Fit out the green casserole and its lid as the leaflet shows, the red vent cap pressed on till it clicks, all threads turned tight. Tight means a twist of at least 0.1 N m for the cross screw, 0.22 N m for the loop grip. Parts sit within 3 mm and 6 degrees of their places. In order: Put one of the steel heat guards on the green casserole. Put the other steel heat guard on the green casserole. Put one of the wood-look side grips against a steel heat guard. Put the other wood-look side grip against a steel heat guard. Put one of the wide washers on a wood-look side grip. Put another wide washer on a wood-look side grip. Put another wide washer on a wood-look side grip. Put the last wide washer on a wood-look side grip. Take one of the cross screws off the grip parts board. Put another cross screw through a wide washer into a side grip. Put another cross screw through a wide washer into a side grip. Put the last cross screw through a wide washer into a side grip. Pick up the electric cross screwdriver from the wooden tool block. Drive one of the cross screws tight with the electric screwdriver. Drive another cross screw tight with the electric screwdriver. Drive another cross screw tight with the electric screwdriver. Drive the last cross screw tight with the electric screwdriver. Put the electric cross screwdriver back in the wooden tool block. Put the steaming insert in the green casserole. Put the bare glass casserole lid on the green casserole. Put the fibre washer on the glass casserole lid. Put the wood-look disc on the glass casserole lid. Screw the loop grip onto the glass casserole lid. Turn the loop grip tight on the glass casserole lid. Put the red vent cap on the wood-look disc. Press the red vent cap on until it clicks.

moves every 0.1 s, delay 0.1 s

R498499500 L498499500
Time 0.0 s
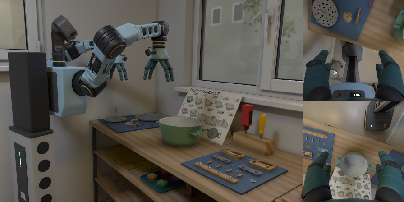C510 R508522536500600500422500563112t519434631i519566631m481566631r481434631e461486479 L447529625500600500578500437112t519566631i519434631m481434631r481566631e375489645

R498497500 L498497500
R498491500e501492500 L498492500e501492500
R499483500e501483500 L499483500e501484500
R499474500e501475500 L499474500e501475500
R498467499e500470502 L498467500e501471498
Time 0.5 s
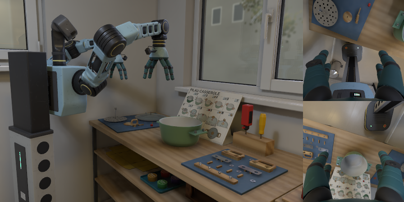C510 R508519536500600500422500563112t519434631i519566631m481566631r481434631e461482479 L448526625500600500578500437112t519566631i519434631m481434631r481566631e375485645

R498465499e500470502 L498466499e501470498
R498467499e500471501 L498468499e501471499
R498470500e501471501 L498470499e501471499
R499471500e501471501 L499471500e501472500
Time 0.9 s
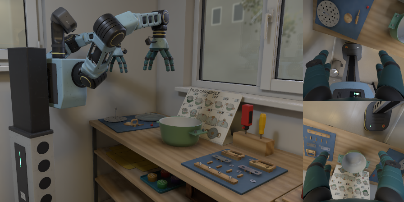C510 R508508536500600500422500563112t519434631i519566631m481566631r481434631e461473479 L447515625500600500578500437112t519566631i519434631m481434631r481566631e375475644

R499471500e501471501 L499471500e501472500
R498471500e501471500 L498471500e501472500
R498472500e501472500 L498472500e500472500
R498477500e501474499 L498477500e500473501
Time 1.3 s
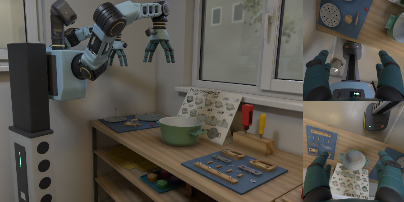C510 R508499536500600500422500563112t519434631i519566631m481566631r481434631e461464479 L448506625500600500578500437112t519566631i519434631m481434631r481566631e375466644

R498484500e501481499 L498485500e500481502
hold
hold
hold
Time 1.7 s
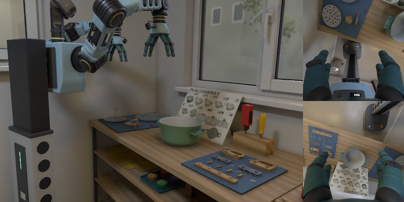C510 R508495536500600500422500563112t519434631i519566631m481566631r481434631e461459479 L447501625500600500578500437112t519566631i519434631m481434631r481566631e375461645

hold
hold
R498499499 B500499501
B499494503
B498485507
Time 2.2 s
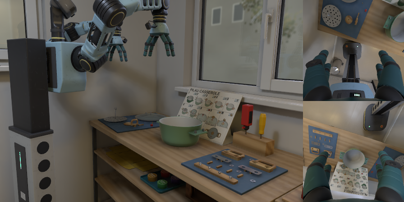C510 R508494536500600500422500562112t519434631i519566631m481566631r481434631e462459479 L447501625500600500578500437112t519566631i519434631m481434631r481566631e375461644

B496474512
B495465516
B493457520
B493451523
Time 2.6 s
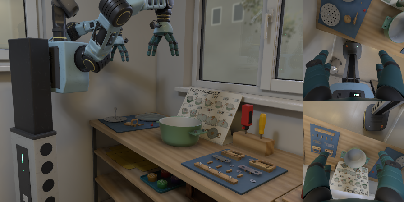C510 R516494533500600500420500560112t519434631i519566631m481566631r481434631e474459472 L452501619500600500580500440112t519566631i519434631m481434631r481566631e380461634

B492445526
B492442528
B492440529
B492441528
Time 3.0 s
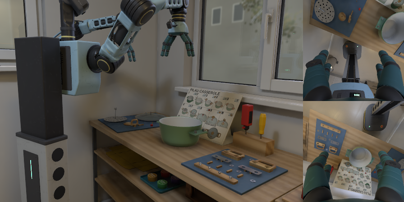C510 R533494526500600500415500553112t519434631i519566631m481566631r481434631e496459463 L463501608500600500584500446112t519566631i519434631m481434631r481566631e390461617

B492443527
B493447525
B494452523
B494459519
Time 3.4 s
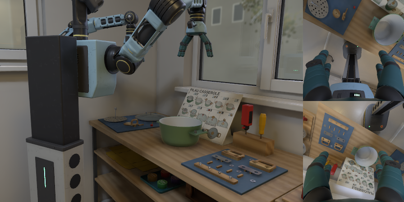C510 R551494521500600500412500547112t519434631i519566631m481566631r481434631e517459456 L475501597500600500588500453112t519566631i519434631m481434631r481566631e400461602

B495467515
B496477511
B498487507
hold
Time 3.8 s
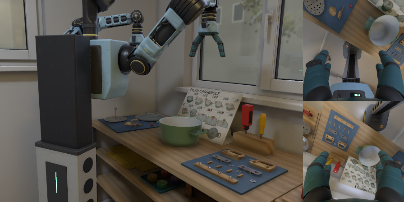C510 R561495519499600500410500543112t519434631i519566631m481566631r481434631e528459453 L482501592500600500590500457112t519566631i519434631m481434631r481566631e405461595

hold
hold
hold
hold
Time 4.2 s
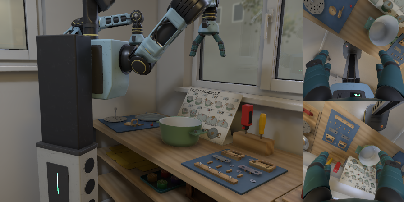C510 R560494520500600500410500543112t519434631i519566631m481566631r481434631e528459453 L480501592500600500590500457112t519566631i519434631m481434631r481566631e406461595

hold
hold
hold
R499510499500492500500t500504500i500496500m500496500r500504500 L491503502500492500500
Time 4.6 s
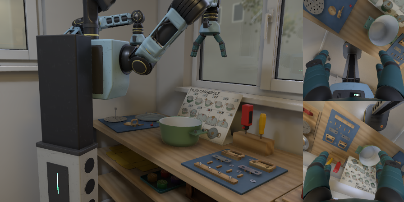C510 R561494519500600500410500543112t519434631i519566631m481566631r481434631e528459453 L481501592500600500590500457112t519566631i519434631m481434631r481566631e406461595

R502523497500483500500t500505500i500495500m500495500r500505500 L485507503500483500500
R505541495500469500500 L476512504500470500500
R507554493500459500500t500503500 L468515506500460500500
R508563493500452499500t500507502i500489503m500489503r500511503 L461518508500453500500
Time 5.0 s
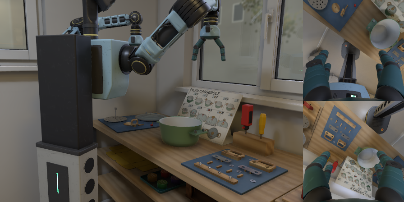C510 R562503519499600500403499523106t519439631i519561631m481561631r481439631e531466450 L477504593500600500597500476112t519566631i519434631m481434631r481566631e399460597

R508567493500449499500t500501500i500499500m500499500r500501500 L458519509500450500500e459495503
R508569493500447499500t500509502i500486503m500486503r500514503 L457520510500449500500e459495501
R508569493500447499500t500497499i500504499m500504499r500496499 L458520510500449500500e460496498
R508569492500447499500t500506501i500491501m500491501r500509501 L458520509500448500500e461498497
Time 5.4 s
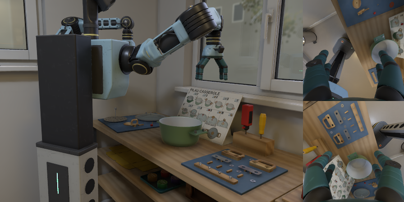C510 R565524517499600500405499468093t519445633i519554633m481554633r481446633e535475446 L464510596501600500595499531112t519566631i519434631m481434631r481566631e386459598

R508570492500447499500t500496499i500506498m500506498r500494498 L459520509499448501500e462500496
R508570491500447499500t500497499i500505498m500505498 L458520509499448501500e463500495
R509569491500447499500r500493498 L458520509499448501500
R509569491501447499500 L458521509500448500500
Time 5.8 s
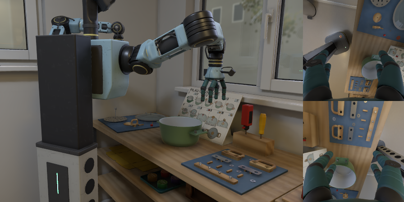C510 R568547514499600500439499421098t519442632i519557632m481557632r481444632e537480446 L451517600500600500563500578112t519566631i519434631m481434631r481566631e373459596

R509569491501447499500 L458521509500449501500
R510570491501447499500 L458520509500449501500
R510570491500447499500 L458520509500449501500
R510569491500448499500 L459520509500448501500e464518495
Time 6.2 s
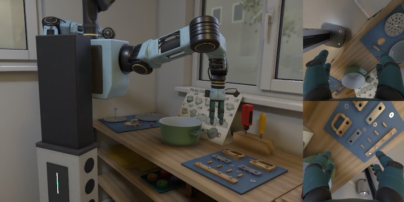C510 R572570512499600500494500400102t519441631i519559631m481559631r481441631e542484450 L438524603500600500510500599112t519566631i519434631m481434631r481566631e361462594

R509567491500450499500 L459521510500448501500e463527498
R508557492501457498500 L458521510500448501500e462537500
R506545494501465498500 L458521510500448501500e462539498
R503528495501478498500 L458521510500448501500e463541495
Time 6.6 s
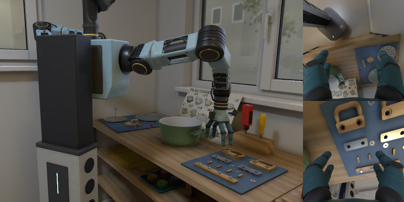C510 R575590510498600500546501411102t519441631i519559631m481559631r481441631e548490455 L426530606500600500454500589112t519566631i519434631m481434631r481566631e348472594

R502514497500489499500 L458520510500448501500
L458520510500449501500e466540487
L459520509500451501500e470539485
R499499499 L465517508500457501500e476534486
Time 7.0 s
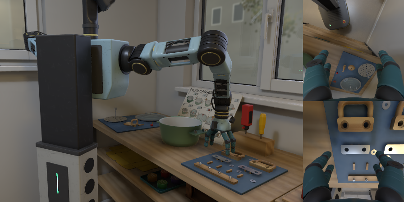C510 R576596509499600500558501419102t519441631i519559631m481559631r481441631e549492457 L413537610501600500413501550112t519566631i519434631m481434631r481566631e337485590

R499499499 L472514506500466501500e482524487
L482508504500478501500
hold
hold
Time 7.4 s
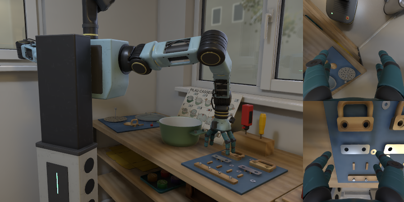C510 R575596509499600500558500418102t519441631i519559631m481559631r481441631e549492457 L404541612500600499401500515112t519566631i519434631m481434631r481566631e332491587

hold
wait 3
R499499499
L498499499
R498499499
